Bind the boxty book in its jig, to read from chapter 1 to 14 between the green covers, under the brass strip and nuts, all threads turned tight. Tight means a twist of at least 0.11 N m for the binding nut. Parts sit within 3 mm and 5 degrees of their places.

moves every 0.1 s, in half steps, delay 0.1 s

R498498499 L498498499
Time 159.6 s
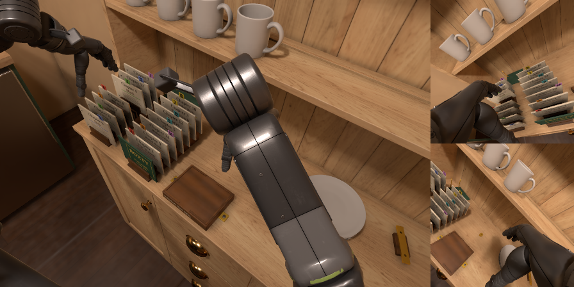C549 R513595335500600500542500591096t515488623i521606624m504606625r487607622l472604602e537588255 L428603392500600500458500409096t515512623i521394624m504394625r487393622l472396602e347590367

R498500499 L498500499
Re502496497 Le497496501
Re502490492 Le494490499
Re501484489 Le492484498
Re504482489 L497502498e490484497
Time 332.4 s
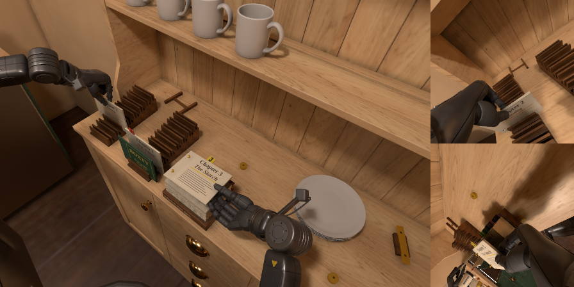C549 R506649342425493566504599514001t515538625i521554626m505553624r488550622l472550609e516652236 L414647423505600507441509420000t515461625i516445626m506456574r490459566l478461559e321605377

Lt502485494i503515494
R501498498500500500500 L499494497t502485494i503515494m500500497r500500497
R499496497496500495500 L499480497m500500497r500500497l501499498
R498496499492500491500 L501460498t501485495m500500497l501499498
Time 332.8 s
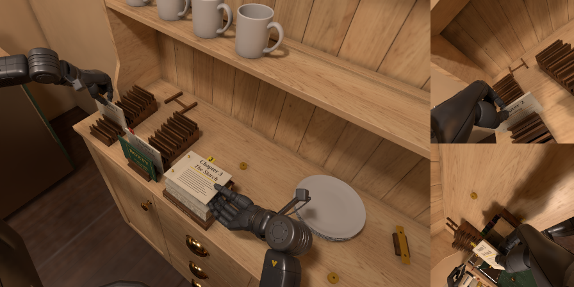C549 R506649342425494566504599513001t515538625i521554626m505553624r488550622l472550609e516652236 L413647423505600507441508420000t516460624i517445626m506456571r490460562l479461556e321605377

R498494499489500487500 L502438497m500500497r500500497l500500498
R498496499489500487500t500512496i500491497r500498499 L505424496m500500497r500500497l500500498
R498496499493500492500t500505499i500497499r500499500 L520416481
R499498497t500499500i500501500m500501500r500501500 L540418463m500500497r500499497l500499498
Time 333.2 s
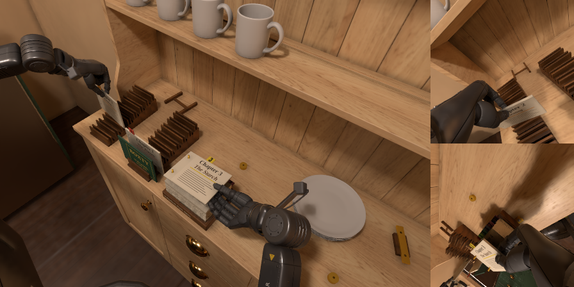C549 R506649342425506566513599506001t515538625i521554626m505553624r487550622l472550609e518648237 L414634423505600507441509420000t514460624i518445626m506456567r490460559l479460554e323603379

R501498498t500499500l500502500 L556426446e553476537
R503500495t500498500i500502500m500502500r500502500l500503500e498504499 L563436441e561468539
R510502490t500498500i500502500m500503500r500503500l500504500 L570444436500498500500t503486495m500499498r499499499l500499499e570462539
R518506480t500499500m500502500r500501500l500502500 L573454431e578460537
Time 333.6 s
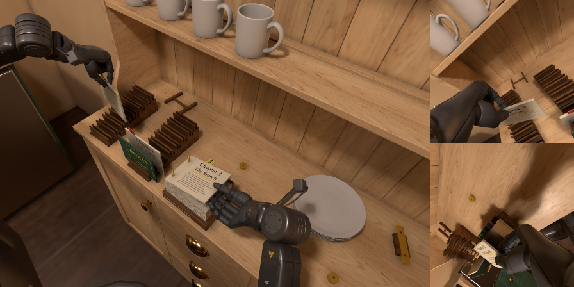C549 R506649342425506566513599505005t515535625i521556627m505555624r488552622l472552609e518649237 L425620412505600507441509420000t514460624i518445626m506456564r490459557l479459552e335598387

R527496476505500496500t500494499i499508499m500507500r500508499l500507500 L578464427
R526494474508500493500i500509499m500507500l500510500 L578478427502498501500
R517484482517500487500i500506499m499506501r500508499 L578486427
R506480494527498481500r500507500l500508500 L579492425t504485495r500499499
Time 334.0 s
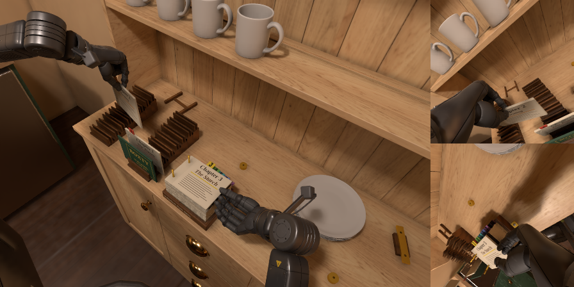C549 R511649338426506566516598509017t515530624i520564626m505562624r488559621l472560609e518648232 L442614398505600508442509419000t515460624i518445626m506455563r490458556l478459551e354590394

R496474502536496472500 L578496427e602466512
R493470505542496466500i500499500m500501500 L580496428498498499500e606462503
R493466505546498464500 L580496428e608466497
R491466504548498463500 L579498425501498498500e610470489
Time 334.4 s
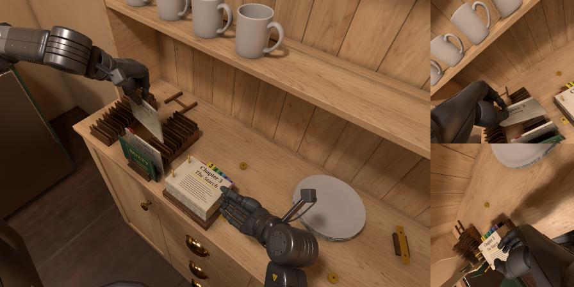C549 R510644339425504566536587535020t515529624i521564626m504564625r487565621l472566609e516652227 L458613383505600507443509418000t515460625i518445626m506455563r490457556l478459551e376582395

R490464506551496462500t500501500 L576498426e608472480
R490464506551496462500 L575498428e605474472
R491464508549496461500 L574496430
R489466507549496461500 L573498431500498500500
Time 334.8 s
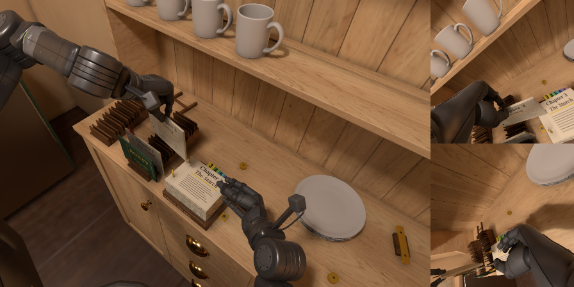C549 R509636340424502565554556563019t515530624i521564626m504564625r488565621l472566609e511658225 L475613368505600508444509418000t515460625i518445626m506455563r490457556l478459551e398577389

R492466507547496465500 L558498446
R490468506544498467500 L542498459
R492474507535498474500 L519498479
R490480506528498479500 Lt505485494
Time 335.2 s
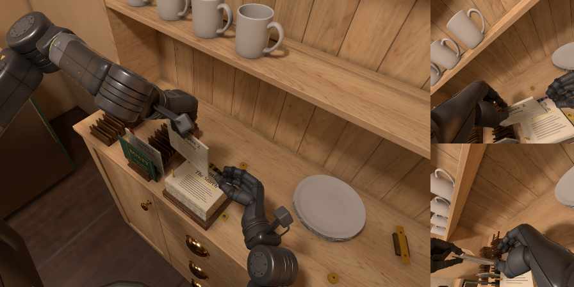C549 R508630341423500563562519576019t515530624i521564626m504564625r488565621l472566609e506663226 L487613357505600508445509417000t515460625i518445626m506455563r490457556l478459551e410576384

R494484503521498484500
R495488502516500488500
R497492501508500493500
hold
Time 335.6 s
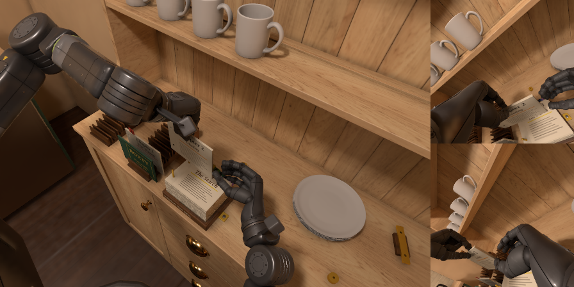C549 R507627342422500563563501578019t515530624i521564626m504564625r488565621l472566609e504666228 L487613357505600508445509417000t516460624i518445626m506455563r490457556l478459551e410576384

hold
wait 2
R497498501
R495498502 L495496502
hold
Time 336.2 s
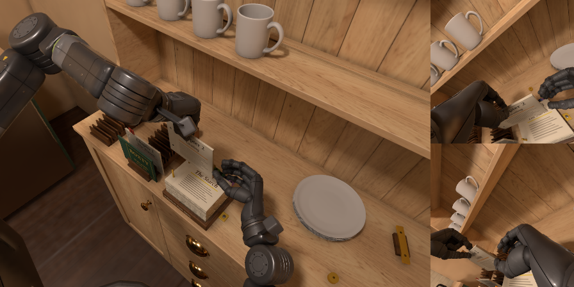C549 R507627342422500562562501578019t515530624i521564626m504564625r488565621l472566609e504666228 L487614357505600508445509417000t516460624i518445626m506455563r490457556l478459551e410576384

L495498502
R496498500
hold
hold
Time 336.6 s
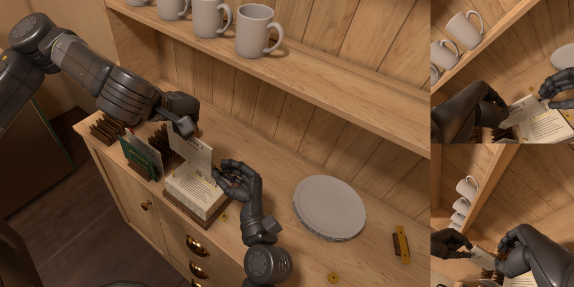C549 R506627342422500562562501578019t515530624i521564626m504564625r488565621l472566609e504666229 L486614358505600508445509417000t516460624i518445626m506455563r490457556l478459551e410576384

R490494501501502498500
R479492504498506496500
R470492513498506496500
R466494520499504497500i500499500
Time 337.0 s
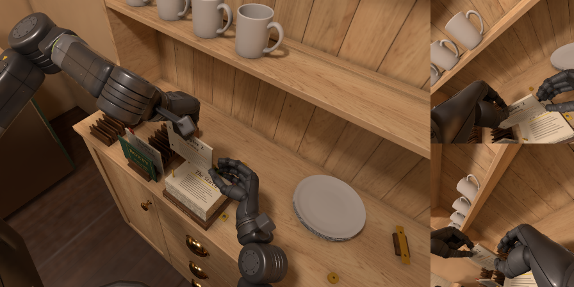C549 R503627344424502565565500576019t515530624i521564626m504564625r488565621l472566609e504665228 L486614357505600508445509417000t516460624i518445626m506455563r490457556l478459551e410576384

R472498521t500504500i500494500m500495500r500495500l500495500
R487500511 L497500501
Ri500494500m500495500l500495500
R499502497t500504500i500494500m500495500r500495500l500495500 L497502498
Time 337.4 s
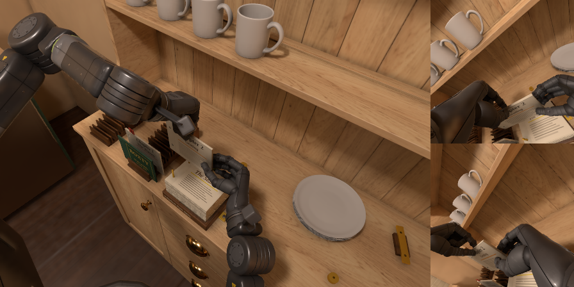C549 R500627347424502565565500576010t515534624i521558626m504559625r488560621l472562609e504666231 L486614358505600508445509417000t516460624i518445626m506455563r490457556l478459551e410576384

R498502496i500494500m500495500r500495500l500495500
R497502498t500503500i500494499m500495500r500495500l500495500 L498502499
R497502501t500504500m500495500r500495500l500495500
R497502501t500502500m500500499r500493500l500493500 L498502499t504486495
